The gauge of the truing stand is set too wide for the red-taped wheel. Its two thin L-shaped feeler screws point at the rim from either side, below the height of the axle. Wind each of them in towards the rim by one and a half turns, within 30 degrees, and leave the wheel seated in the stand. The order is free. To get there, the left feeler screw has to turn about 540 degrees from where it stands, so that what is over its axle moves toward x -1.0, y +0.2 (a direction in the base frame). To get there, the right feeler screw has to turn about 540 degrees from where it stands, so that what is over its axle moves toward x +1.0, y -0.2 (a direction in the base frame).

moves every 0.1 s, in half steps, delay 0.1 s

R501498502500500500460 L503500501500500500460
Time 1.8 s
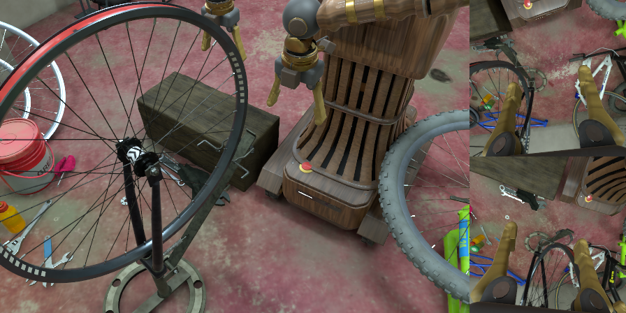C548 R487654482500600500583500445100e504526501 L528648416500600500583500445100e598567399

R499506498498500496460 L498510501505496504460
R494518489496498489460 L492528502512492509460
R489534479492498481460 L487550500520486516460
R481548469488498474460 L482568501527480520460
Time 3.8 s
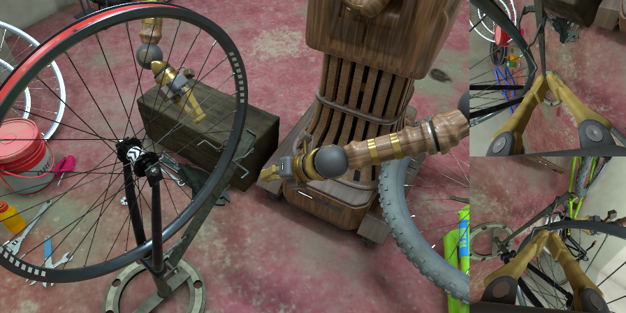C548 R469691458560560448547420463000e459597528 L510704417434563540575558532000e614633399

R485522485466512480500 L473544522521472523500
R489518488467512481500 L477534520518476520500
R492512493474510487500 L485520515512484514500
L493510508
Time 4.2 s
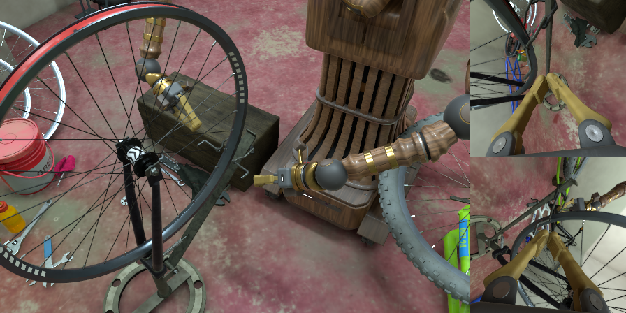C548 R466695455563543435536410476000e461610527 L505711420422551537563561549000e615646409

hold
R502500499497502499500
R503498501 L502496504
R503498501
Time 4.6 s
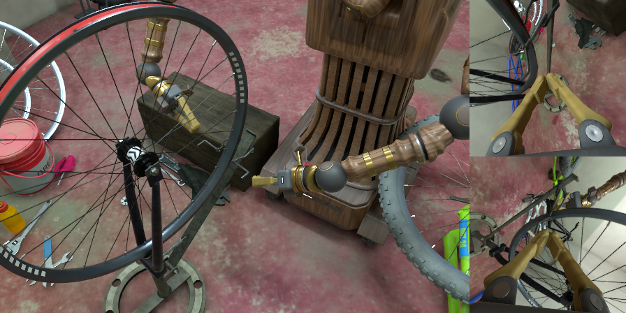C548 R466696455562540432534409478000e462612527 L505712420421549536561561550000e615648411

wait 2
R504496503 L502494504
L502492504
R504496503
L504494503
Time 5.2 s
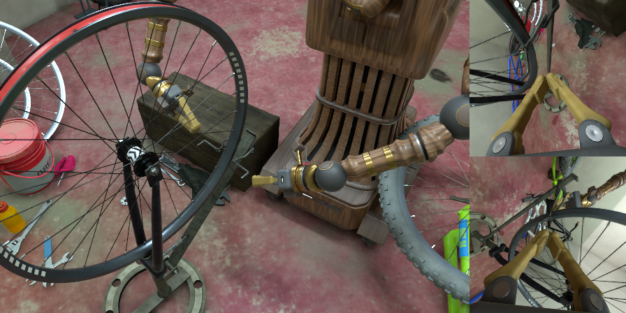C548 R466695455562540432534409478000e462611528 L505711421421549536561561550000e615647410

hold
hold
hold
R512502484500498500500 L489500504
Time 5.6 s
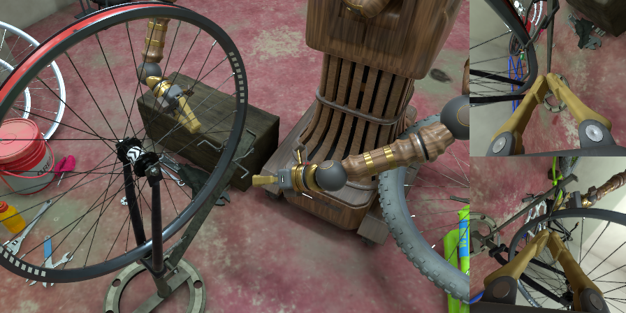C548 R466695455562540432534409478000e462611528 L505711421421549536561561550000e616647410

R520506471 L473504505
R524512460 L464506508
R517514464 L463502507
R507518471 L470494500
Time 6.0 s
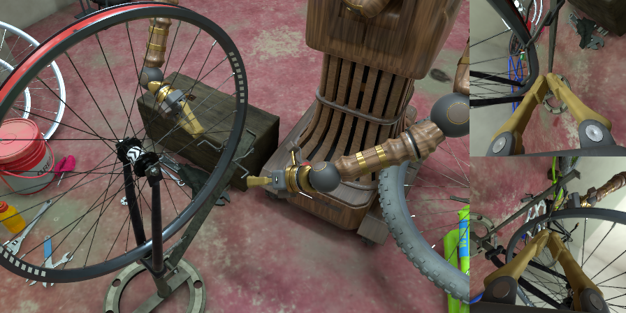C548 R469697449563539433534409478000e462613523 L500713421421549536561561550000e610648414

R497520481 L476486493499498498500
R492526486 L481476485
R492534489 L481466481
R496544493 L483454482
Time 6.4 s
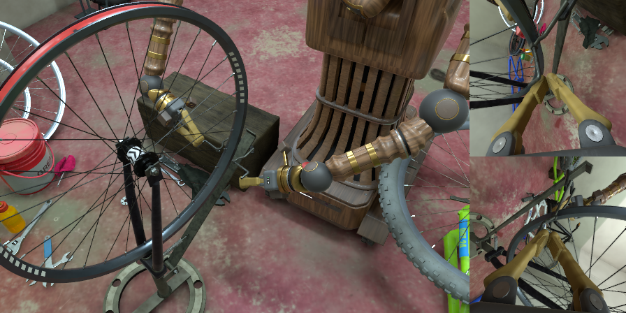C548 R468702446563539433534409478000e465618518 L496710419421550536561561550000e605646415

R504552500 L487444489
R517556514 L499438498
R527552524 L510438510e511468462
R539536538 L522448524e522470461
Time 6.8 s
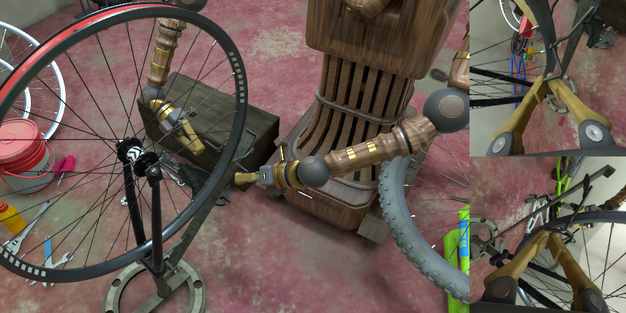C548 R469711447563539433534408478000e469627515 L494702418421550535561561550000e607641409

R544516544 L533460536e527476465
R544490547 L542482543e529490478
R540466540 L544498544e528502489
R530450529 L541516542e523518504
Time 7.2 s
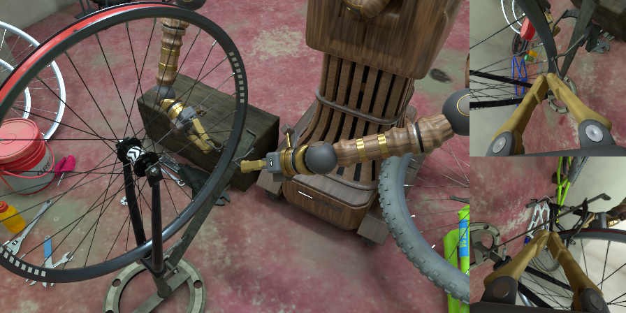C548 R476712454563539433534409478000e466624522 L500698424421550535561561550000e612636402

R518442517 L536528537e518532516
R507442505 L527544529e513548532
R498444496 L518552520e504558545
R490448490 L502554504e490562560
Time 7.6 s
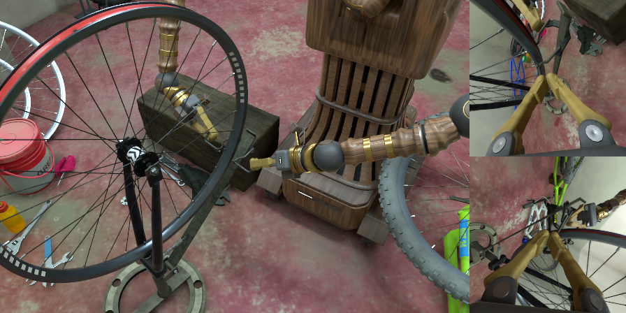C548 R477703455563540433534409478000e463615528 L504705428421550536561561550000e615641405

R481452481 L488552491e473556567
R471466472 L475540475e456542565
R465482465 L468526467e441524559
R464502463 L464502463e435506544
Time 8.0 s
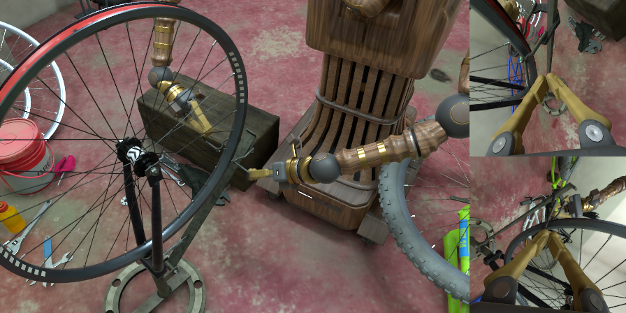C548 R473697451563540433534409478000e462612526 L501712425421550536561561550000e611648413

R467518465 L465484465e438490532
R474536473 L467466468e447480515
R482546480 L472454474e458476502
R495554491 L482442483e476472486
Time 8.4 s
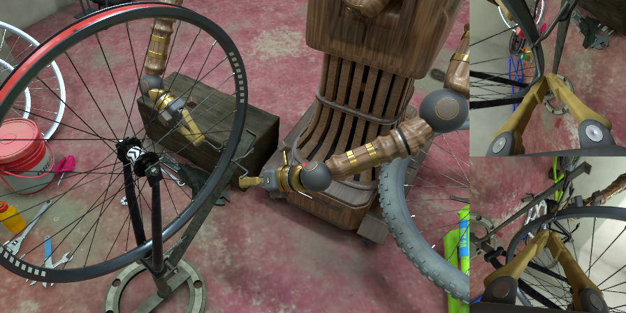C548 R468702446563540433534409478000e465619518 L495709419421550536561561550000e605646415

R506556503500500500500 L492438493e493472474
R519552522 L506438506e509472466
R527542533 L519444519
R535522543 L531456531
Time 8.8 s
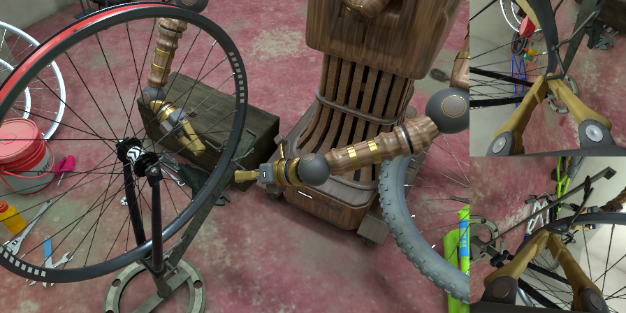C548 R469711448563539433534408478000e469627515 L495700419421550535561561550000e608640408

R536504544 L538472541
R532488542 L541492542
R525478534 L537504539
R518474524 L531512531
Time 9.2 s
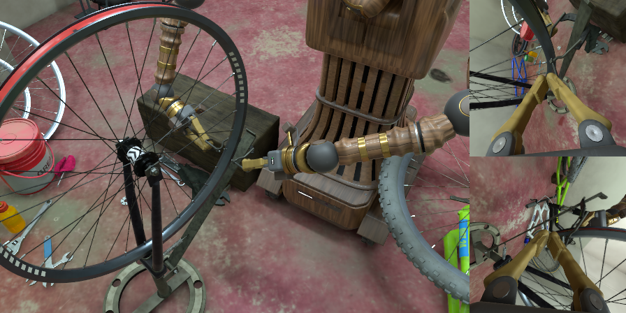C548 R474711454563539433534409478000e466624521 L500698424421550535561561550000e613637402

R511474519 L526510522
R490482524 L531494499
R468488533 L541474475
R452484549 L554458461
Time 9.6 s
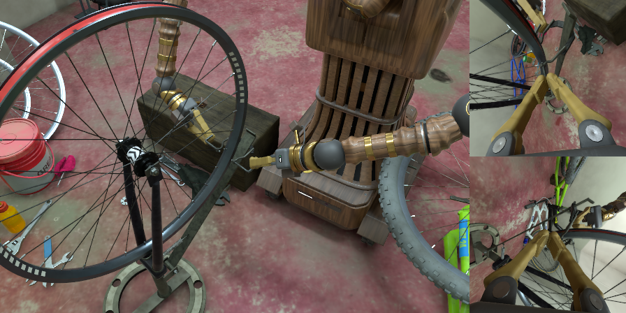C548 R473708458563540433534409478000e465620525 L505699425421550535561561551000e617636400

R446474559 L566450462
R444464565 L572448465
R442460566500500500540 L574448469500500500540e571472471
R448462560500500500540 L569454472500500500540e565478478
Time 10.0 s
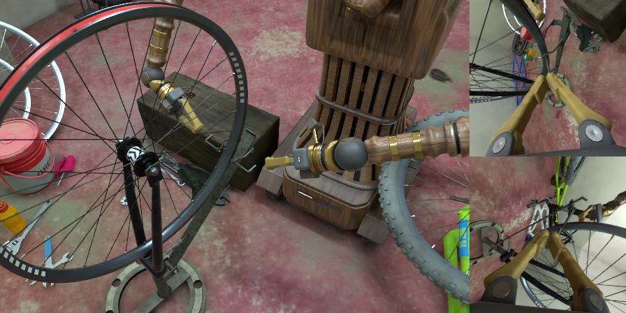C548 R464704468563540433534409478000e464618530 L516691418421550535561561551001e629630393

R454466554500500500540 L562458476500502500540e558484485
R466472541500500500540 L548468483500502500540e544492492
R476480531500500500540 L534474488500502500540
R487486518500500500540 L519484494500500500540
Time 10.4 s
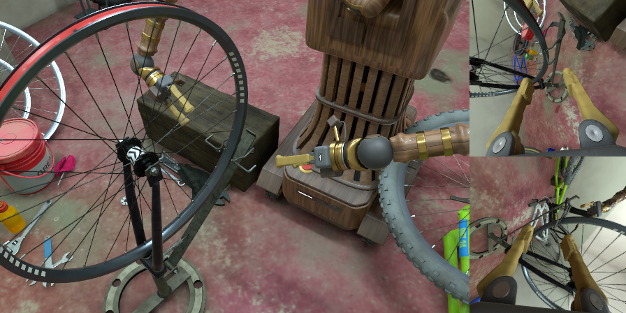C548 R457700475563540433534409478066e463616533 L525686415421550536561561550067e638625390

R496492509500500500534 L511490499500500500533
hold
hold
hold
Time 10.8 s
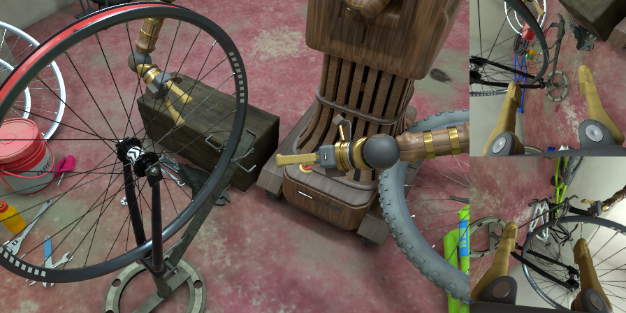C548 R456699476563540433534409478100e463616534 L526685414421550536561561551100e639624390

hold
hold
hold
hold
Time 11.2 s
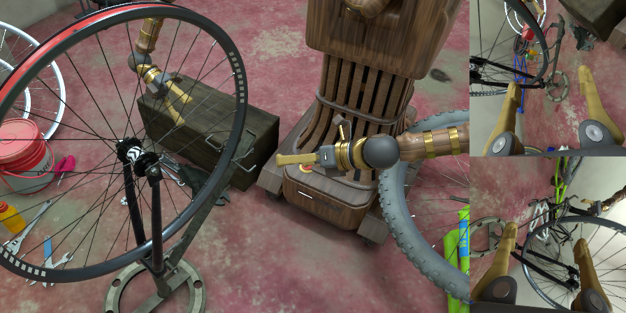C548 R456699476563540433534409478100e463616534 L526685414421550536561561551100e639625390

hold
hold
hold
hold
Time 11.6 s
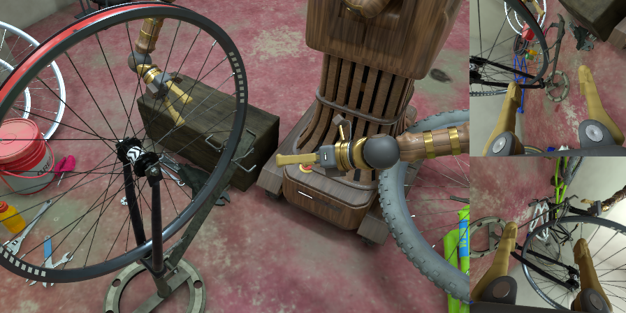C548 R456699476563540433534409478100e463616534 L526685414421550536561561551100e639625390

done
